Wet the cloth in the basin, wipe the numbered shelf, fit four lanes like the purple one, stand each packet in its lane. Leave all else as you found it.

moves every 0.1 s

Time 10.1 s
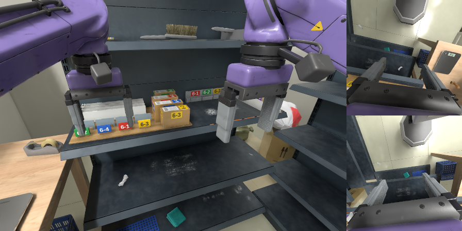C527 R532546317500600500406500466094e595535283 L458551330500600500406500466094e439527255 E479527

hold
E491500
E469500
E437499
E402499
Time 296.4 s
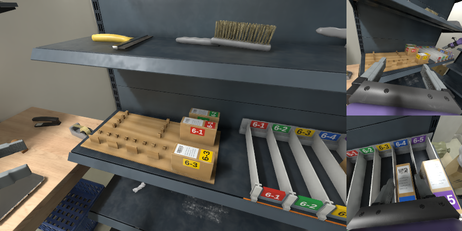C535 R643597322520571568596500471055e625585205 L407577316575509566566500425094e371592199 E500534

R469484507499489500500
R452486510498483500500
R439487512498479500511
R429489513497476500500
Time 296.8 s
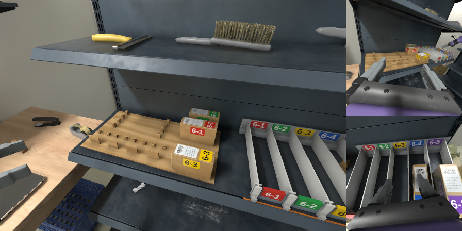C535 R629592325508572569599499489066e626584209 L407577316575509566566500425094e371592199 E500534

R424493514497475500500
R423497514497474500500
R423500514497474500500
R422503513498474500500
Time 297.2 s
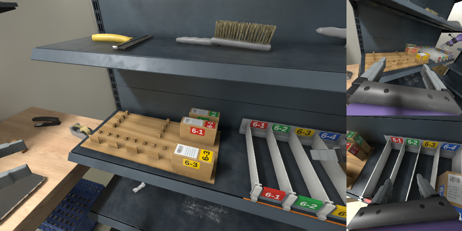C535 R605591330490574566599499516066e628583217 L407577316575509566566500425094e371592199 E500534

R422504512498475500500
R422505512499475500500
R423506512499475500500
R423506511499474500500
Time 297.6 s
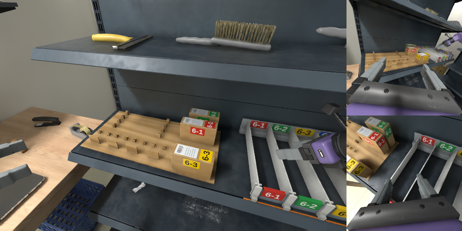C535 R580593334473575560591499542066e630581229 L407577316575509566566500425094e371592199 E500534

R423506511499474500500
R423505510499474500500
R423504510499475500500e491492557
R423502509499475500500e486495560
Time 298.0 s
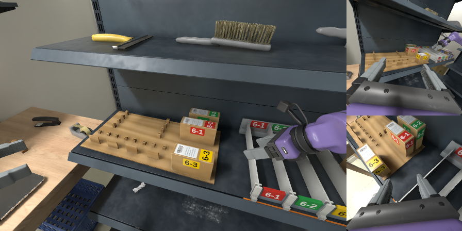C535 R556594337458577549575499566066e629577245 L407577316575509566566500425094e371592199 E500534

R424501509499474500500
R424501508499474499500
R425501507499474499500
R427502506499475499500
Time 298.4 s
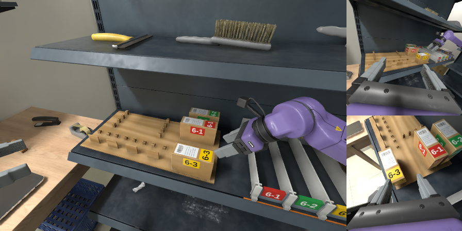C535 R532594340447578534554500584066e622575265 L407576316575509566566500425094e371592199 E500534

R431503506499476499500
R442504505500480499500
R456504504500485499500
R474503502
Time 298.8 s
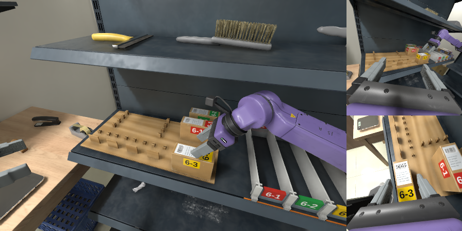C535 R514596342442579521535500594066e612573280 L407576316575509566566500425094e371592199 E500534

R488501501500496500500
hold
hold
hold
hold
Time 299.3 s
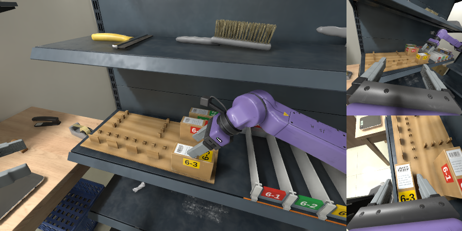C535 R512596342442579520533500595066e610573282 L407576316575509566566500425094e371592199 E500534

R500500500
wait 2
R499506500
R497511500500499500500
R498517500
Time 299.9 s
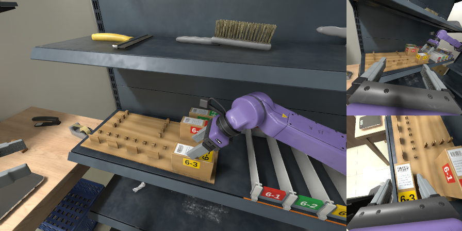C535 R512598342442579520532500595066e610574282 L407576316575509566566500425094e371592199 E500534

R499519500
R500520500
R500518500
R500513500
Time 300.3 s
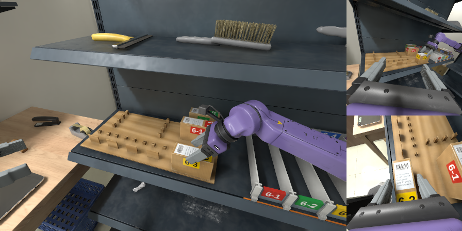C535 R512604342442579519532500595066e610576282 L407576316575509566566500425094e371592199 E500534

hold
hold
hold
R500500500500500500497
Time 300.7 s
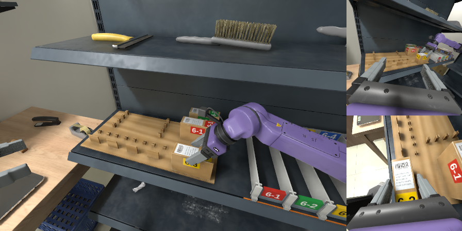C535 R512605342442579520532500595066e611577282 L407576316575509566566500425094e371592199 E500534

hold
hold
R500500500500500500497
hold
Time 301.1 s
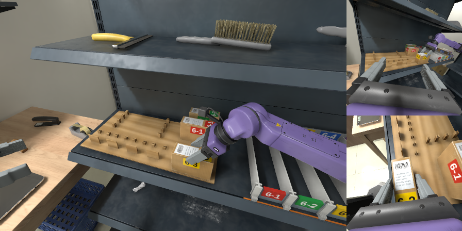C535 R512605342442579520532500595060e610577282 L407576316575509566566500425094e371592199 E500534

R500500499500500500497
hold
R500500500500500500497
hold
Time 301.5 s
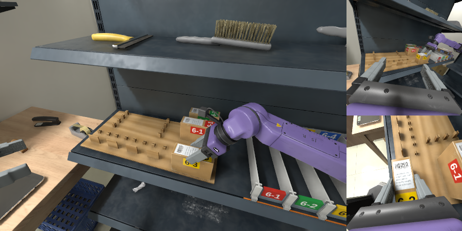C535 R512605342442579520532500595054e611577282 L407576316575509566566500425094e371592199 E500534

R500500500500500500497
hold
R500500500500500500497
R500500500500500500497
R500500500500500500497
R500500500500500500497
R500500500500500500497
R500500500500500500497
hold
R500500500500500500497
R500495500e498502502
R500487500
R503481496500503500500
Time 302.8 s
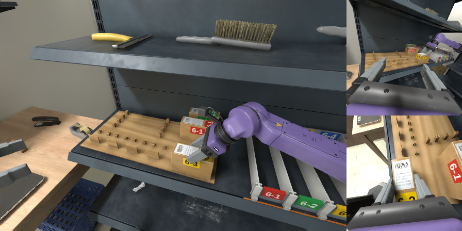C535 R512604342442579519532500595053e610577282 L407576316575509566566500425094e371592199 E500534

R509480489501507500500
R518478481501513500500
R527475473502519500500
R536472468501523500500
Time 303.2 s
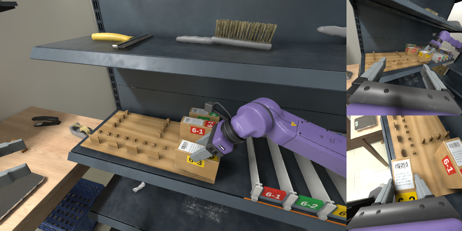C535 R516597337444579526542499591053e614574277 L407576316575509566566500425094e371592199 E500534

R542472465501525500500
R548474466500526500500
R553478469499526500500
R559482474499526499500
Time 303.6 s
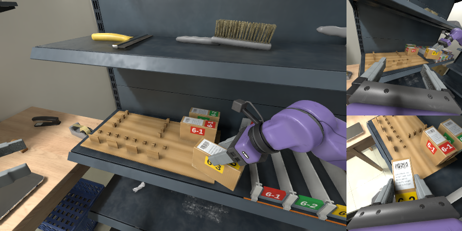C535 R530589327454579541565499576053e623572262 L407576316575509566566500425094e371592199 E500534

R564487479499526500500
R568492484499526500500
R571496489499526500500
R573498493499526500500
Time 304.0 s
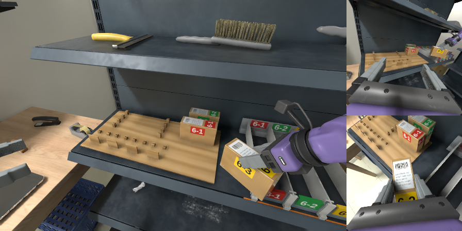C535 R550585321467579552584499554053e629575244 L407576316575509566566500425094e371592199 E500534

R575500497499526500500
R575501500500526501500
R575501501500526501500e500512459
R575500502500526500500e499508464
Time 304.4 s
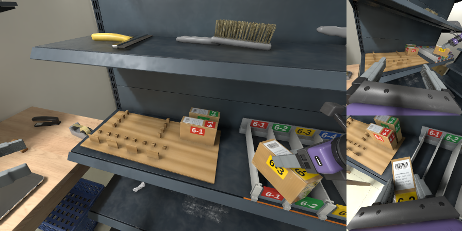C535 R573586320482579559596500529053e630581229 L407576316575509566566500425094e371592199 E500534

R574499502500527500500e498505470
R574500503500527499500e498504475
R573502505500527500500
R573504507500526500500
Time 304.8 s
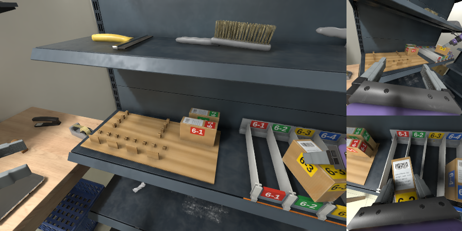C535 R596586321499579562600500501053e629583221 L407576316575509566566500425094e371592199 E500534

R571507510500525500500
R563510510500522500500
R552511510499518499500
R536509508499512499500
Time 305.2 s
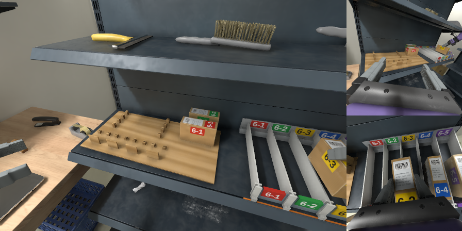C535 R616589324514579560597501476053e629583218 L407576316575509566566500425094e371592199 E500534

R521505505500507499500
hold
hold
hold
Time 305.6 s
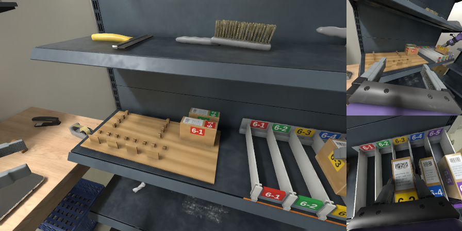C535 R622590325518579559596500470053e629583219 L407576316575509566566500425094e371592199 E500534

hold
hold
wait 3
R500508501
R500516502
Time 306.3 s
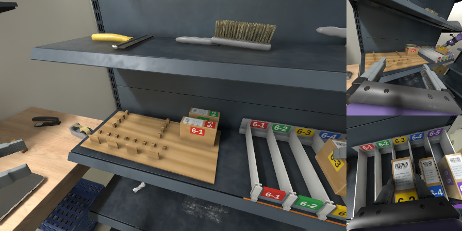C535 R622591325518579559596500470053e629583219 L407576316575509566566500425094e371592199 E500534

R500526501
R500531501
R500532499
R500530499
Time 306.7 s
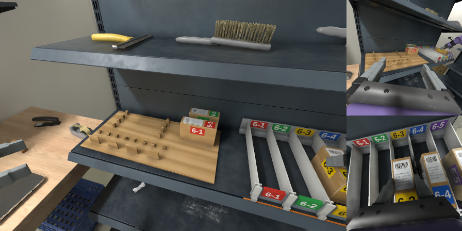C535 R622601326518579559596500470053e628584216 L407576316575509566566500425094e371592199 E500534

R500525499
R500520500e499499492
R499512500
hold
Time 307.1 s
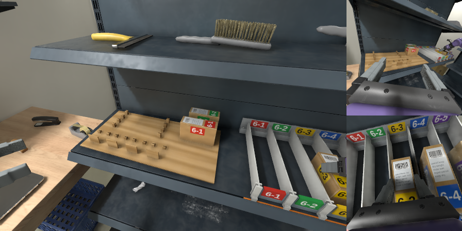C535 R622606326518579559596500470053e627584213 L407576316575509566566500425094e371592199 E500534

hold
R500500500500500500510
hold
hold
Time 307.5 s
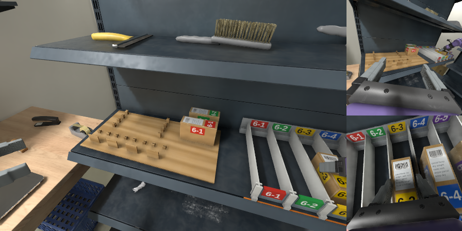C535 R622606326518579559596500470063e628584213 L407576316575509566566500425094e371592199 E500534

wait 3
R500490499
R500480499
R499473500500499500500
R497474503500497500500
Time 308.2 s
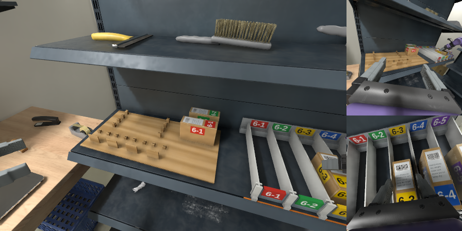C535 R622602326518579559596500470063e628583214 L407576316575509566566500425094e371592199 E500534

R490479510500493500500
R482483518501488500500
R472486527502482500500
R465488533503478500497
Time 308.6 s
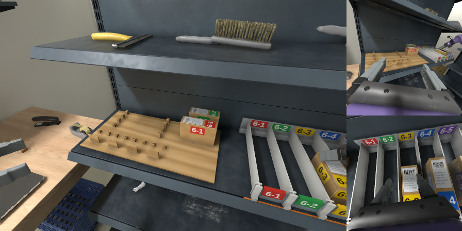C535 R617596330512578561598500481063e629582220 L407576316575509566566500425094e371592199 E500534

R459490538503476500500
R456492540503475500497
R453495542503475500500
R452496543503475500496
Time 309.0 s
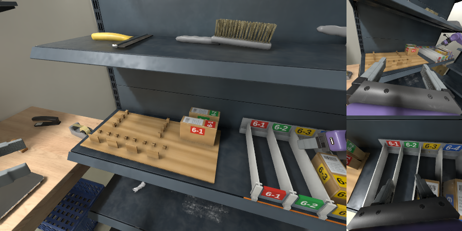C535 R604593342495577564600500507057e630580232 L407576316575509566566500425094e371592199 E500534

R450497544504475501500
R449497544504475501500
R448497544504475502500
R447497544504475502500
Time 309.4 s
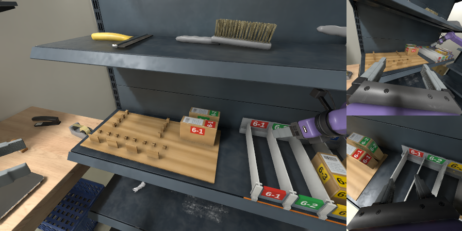C535 R588592356477574563594500534053e629577246 L407576316575509566566500425094e371592199 E500534

R446496544504475502500
R445496543504475502500
R444495543504475502500
R443495542503475502500
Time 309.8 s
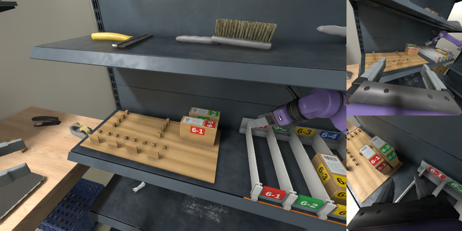C535 R572591370459572557581500558053e623575263 L407576316575509566566500425094e371592199 E500534

R442495541503475502500
R441496539502475502500
R440497537502475501500
R439498535501475501500
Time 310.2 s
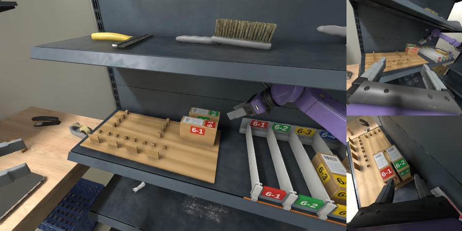C535 R553590383444570545562500578053e611573281 L407576316575509566566500425094e371592199 E500534

R440500533500475500500
R442502530500477499500
R451503524500481498500
R462503517500485498500
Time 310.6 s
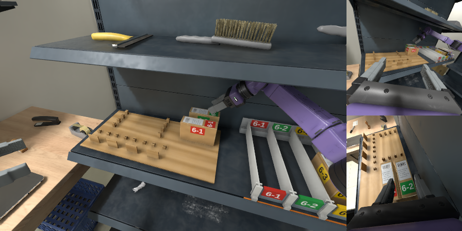C535 R535590392435570528540500592053e589570297 L407576316575509566566500425094e371592199 E500534

R477502510
hold
R497500502500499500500
hold
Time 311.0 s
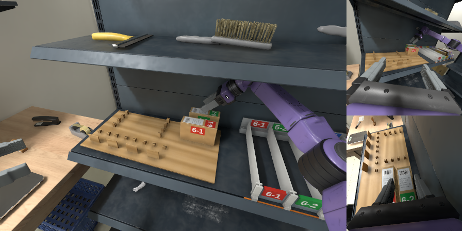C535 R529590395433571523533500594053e578569301 L407576316575509566566500425094e371592199 E500534

hold
hold
hold
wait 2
R500505500
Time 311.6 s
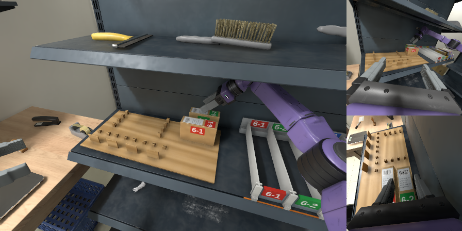C535 R529590395433571523533500594053e578569301 L407576316575509566566500425094e371592199 E500534

R499510500500499500500
R499514500
R500514500
R500514500
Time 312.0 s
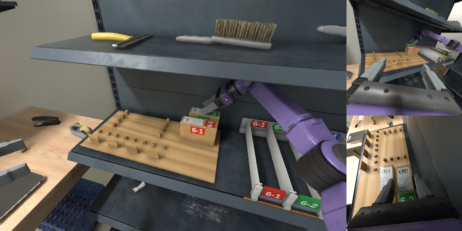C535 R529594395433571523532500595053e578570301 L407576316575509566566500425094e371592199 E500534

R500513500
R500509500
hold
R501502501
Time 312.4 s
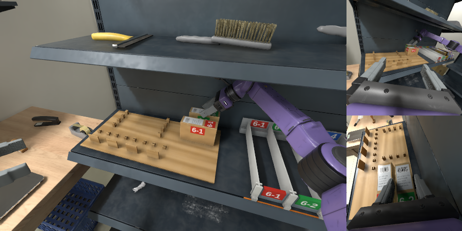C535 R529597395433571523532500595053e579572301 L407576316575509566566500425094e371592199 E500534

R501500502
R501500502
hold
R500503501
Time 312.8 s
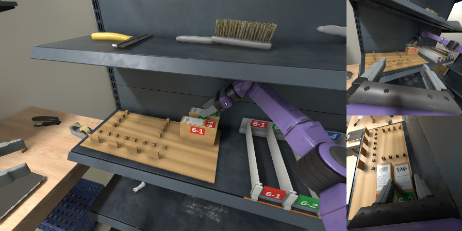C535 R529597396433571522532500595053e578572301 L407576316575509566566500425094e371592199 E500534

R500506500
R500507500
hold
hold
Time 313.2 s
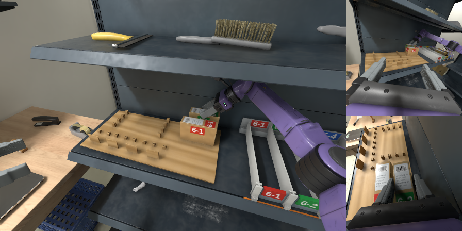C535 R529599396433571522532500595053e579573301 L407576316575509566566500425094e371592199 E500534

hold
hold
R501499500
R501498500
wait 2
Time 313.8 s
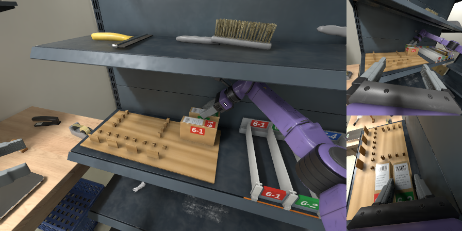C535 R530599396433571523532500595053e579573301 L407576316575509566566500425094e371592199 E500534

hold
R500500500500500500497
hold
R500500500500500500497
